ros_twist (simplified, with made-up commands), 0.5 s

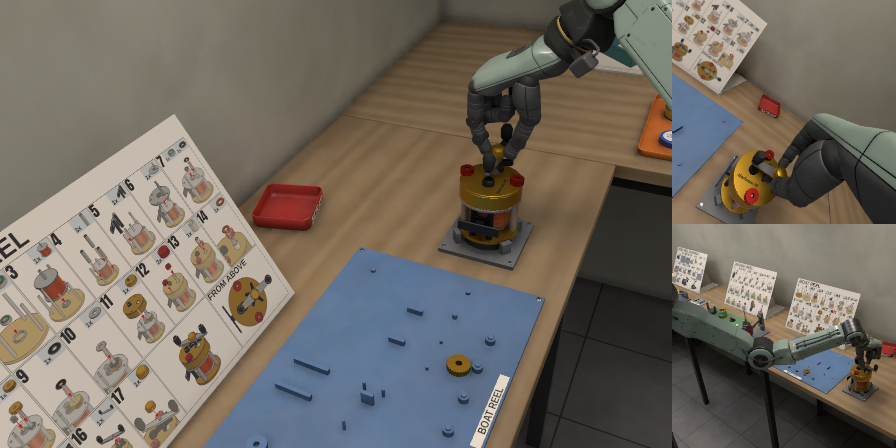R 818 -82 150, 1 1 -100, 86 52 2, 7, tips 20 38 149, 21 74 151, 8 54 76, -13 52 68. Base. Camera 185 474 635, 73 -33 -60, -47 -88 -8

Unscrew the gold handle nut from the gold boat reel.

twist: {linear: {x: 0.000, y: 0.000, z: 0.000}, angular: {x: 0.00, y: 0.00, z: 0.00}}
gripper: {position: 0.014}
thumb: {thumb_x: -0.002, thumb_y: -0.025, thumb_z: 0.004}
index: {index_x: -0.002, index_y: 0.029, index_z: 0.005}
middle: {middle_x: 0.000, middle_y: -0.001, middle_z: 0.009}
ring: {ring_x: 0.000, ring_y: -0.002, ring_z: 0.010}
cmd_vel: {linear: {x: 0.000, y: 0.000}, angular: {z: 0.000}}
